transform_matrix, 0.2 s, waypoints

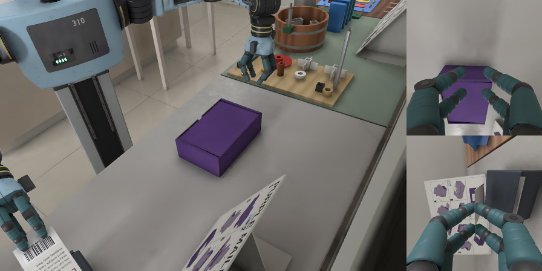R 607 -252 970, 89 17 -42, -42 -8 -91, 0, tips 19 -4 130, 19 7 130, -19 7 130, -19 -4 131. L 418 451 961, 5 -13 -99, 93 38 0, 24, tips 19 20 131, 19 -20 131, -19 -20 131, -19 20 131. Base. Camera 1058 -94 1486, -66 34 -67, 53 85 -8
right matrix: 0.188 -0.416 0.890 0.607 -0.982 -0.080 0.170 -0.252 0.001 -0.906 -0.424 0.970; gripper: 0.000; thumb: 0.019 -0.004 0.130; index: 0.019 0.007 0.130; middle: -0.019 0.007 0.130; ring: -0.019 -0.004 0.131
left matrix: -0.373 0.926 0.053 0.418 0.917 0.377 -0.127 0.451 -0.138 0.001 -0.990 0.961; gripper: 0.024; thumb: 0.019 0.020 0.131; index: 0.019 -0.020 0.131; middle: -0.019 -0.020 0.131; ring: -0.019 0.020 0.131
base: 0.000 0.000 0.000

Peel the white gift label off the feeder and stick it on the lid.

right matrix: 0.179 -0.419 0.890 0.607 -0.984 -0.076 0.163 -0.251 0.000 -0.905 -0.426 0.970; thumb: 0.019 0.009 0.123; index: 0.019 -0.013 0.119; middle: -0.019 -0.012 0.119; ring: -0.019 0.018 0.118
left matrix: -0.360 0.931 0.055 0.418 0.923 0.364 -0.129 0.451 -0.140 0.004 -0.990 0.961; middle: -0.019 -0.019 0.131
base: 0.000 0.000 0.059
